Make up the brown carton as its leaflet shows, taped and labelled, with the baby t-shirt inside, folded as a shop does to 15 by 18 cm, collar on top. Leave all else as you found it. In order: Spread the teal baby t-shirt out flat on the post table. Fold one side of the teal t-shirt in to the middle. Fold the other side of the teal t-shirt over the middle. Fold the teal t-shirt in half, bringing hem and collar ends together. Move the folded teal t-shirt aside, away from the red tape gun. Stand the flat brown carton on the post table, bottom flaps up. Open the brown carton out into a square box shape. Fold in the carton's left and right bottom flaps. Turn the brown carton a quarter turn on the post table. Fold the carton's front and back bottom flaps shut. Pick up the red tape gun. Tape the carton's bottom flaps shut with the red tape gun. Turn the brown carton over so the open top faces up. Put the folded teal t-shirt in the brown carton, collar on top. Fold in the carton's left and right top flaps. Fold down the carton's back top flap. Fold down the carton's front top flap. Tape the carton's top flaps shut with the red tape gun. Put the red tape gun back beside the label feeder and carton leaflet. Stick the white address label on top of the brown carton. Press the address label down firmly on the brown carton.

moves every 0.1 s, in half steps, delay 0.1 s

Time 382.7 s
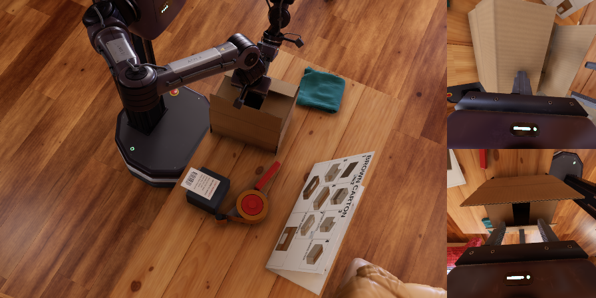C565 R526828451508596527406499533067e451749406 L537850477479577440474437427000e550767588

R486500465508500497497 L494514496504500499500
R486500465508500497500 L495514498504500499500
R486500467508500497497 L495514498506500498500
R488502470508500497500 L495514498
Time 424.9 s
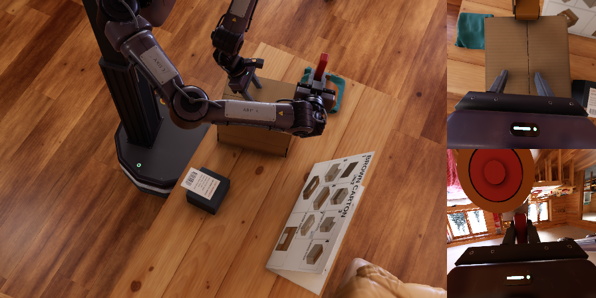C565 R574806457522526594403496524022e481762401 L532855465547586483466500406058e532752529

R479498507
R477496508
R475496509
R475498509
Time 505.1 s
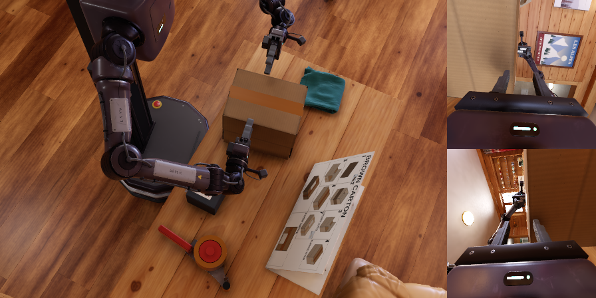C565 R527852437530500596499600501050e435801381 L542851490472500404501400499050e513801605

R499504498501506515500 L501504504506494513500
R500504500502508518500 L501506504510492516500
R500508500501512521500 L501508502511490519500
R499510498502514525500 L501510502512486521500
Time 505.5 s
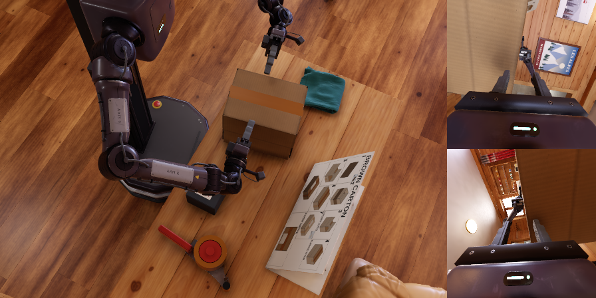C565 R527853436535503593486599502050e432801380 L543853491478503403514401493050e511801607

R499512498504514528500 L501512502512486523500
R502512499502514531500 L503514501516486526500
R504512499502516531500 L503514501516484528500
R502514499503516533500 L503512503516482528500
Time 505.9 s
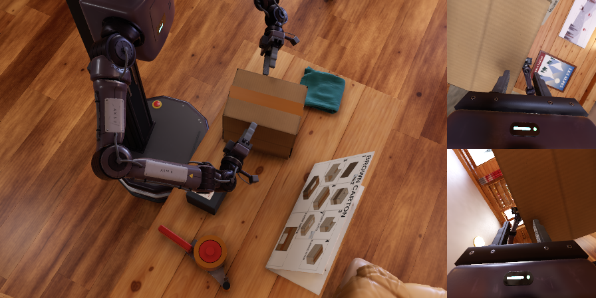C565 R528856436544510589464593507050e428800380 L544856491488511401534407486050e509801609

R500514500503516533500 L501514504515484531500
R501514497503516533500 L503514501514484529500
R501516497503516533500 L503516501516484528500
R501514497502516531500 L501514502516486526500
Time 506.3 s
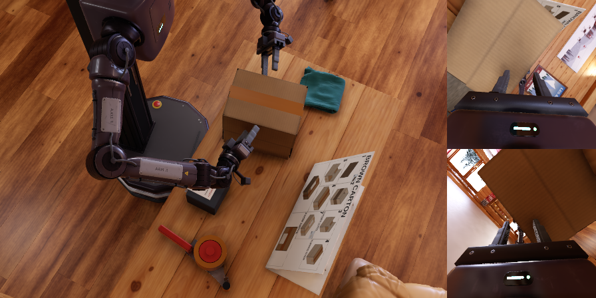C565 R528860435551520584443581515050e425799379 L545859491497521402556419481050e507800611

R499512498502514529500 L501512502513486525500e503492501
R498512501501510527500 L501512502513488525500
R500512500501506527500 L501512502515494524500
R501512502502504529500 L501512502515498524500
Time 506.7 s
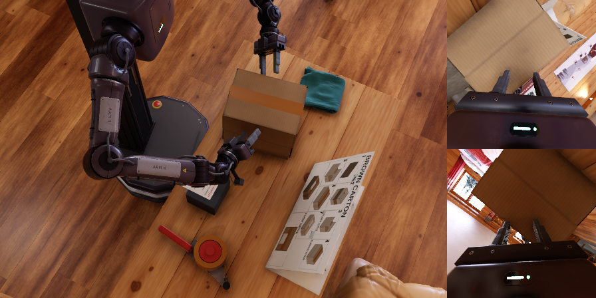C565 R529863435552531580428566521050e424798379 L545862491499531405572434478050e508799612

R503512501503502533500 L500514500516498526500
R503514501503502533500 L500514500517496530500
R503512501503502533500 L502512499517496530500
R501512502504502535500 L502514499515498531500
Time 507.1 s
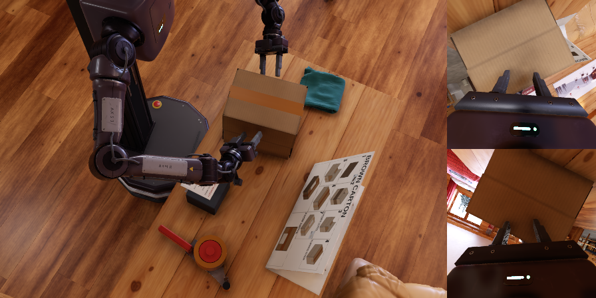C565 R529866435544541580414546524050e428799379 L546866491494542409585455473050e510798609

R503514501504502535500 L501512497514498529500
R503514501503502533500 L501512497516498528500
R503512501502502531500 L503512497516498526500
R503510501502502529500 L504510499513498525500
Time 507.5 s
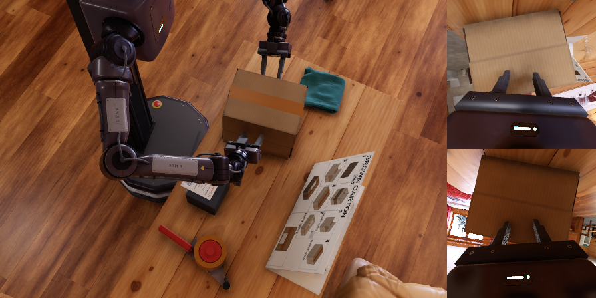C565 R530869435534549580406522527050e435800380 L547869490485549414593478471050e514798605

R503508503500502525500 L500510500512498523500
R501508504501502521500e534498505 L500508500511498519500
R501506502502502518500 L499506498510498516500
R500504500501502515500 L502504499506500513500
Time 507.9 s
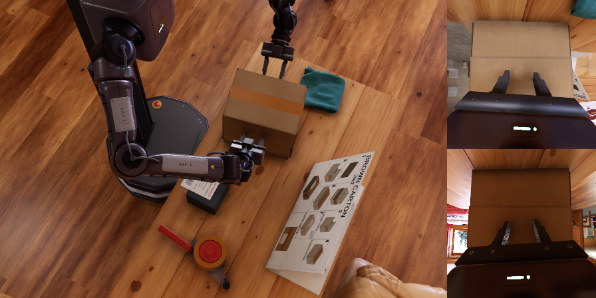C565 R531871435527553580404507528050e440801381 L547871490479553418596493471050e516799601

R501502502500500511500 L500502500505500509500
L499502503
L498500501501500502500
R497498503500500500500
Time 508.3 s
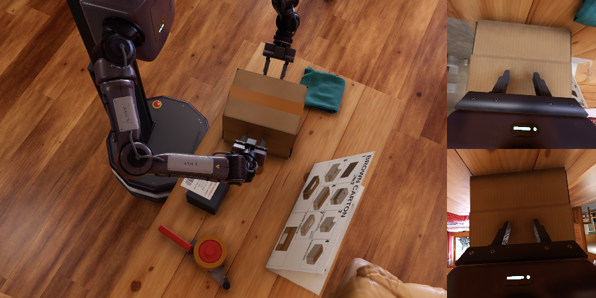C565 R532872435524554580404500528050e443801382 L548871489476554420596500472050e518799599

hold
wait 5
R499498503 L497500499
R500498506 L497500497
R501500510 L495498493
